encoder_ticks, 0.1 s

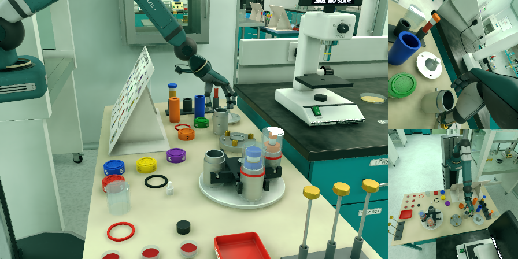R joints 18 50 93 -2 -26, 679 -199 96, 1 -28 -96, 100 4 0, 64, tips 15 7 125, 22 86 126, 4 86 125. Torso joints 643. Base. Camera 67 -1152 485, 43 81 -39, 88 -47 0
2250,2611,3104,2024,1756,64,15,7,125,22,86,126,4,86,125,643,0,0,2048

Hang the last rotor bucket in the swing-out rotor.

2249,2618,3102,2019,1757,59,15,11,125,22,82,126,4,81,125,643,0,0,2048
